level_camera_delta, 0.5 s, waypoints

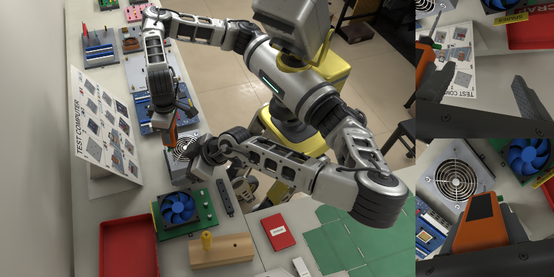R -120 734 575, 0 100 0, -19 0 -98, 42. L -73 708 438, -63 76 15, -24 0 -97, 80. Base. Camera 996, 0 80 60, 100 1 0

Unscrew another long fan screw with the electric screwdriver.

R501521500500500500490 L500500500 B500500500
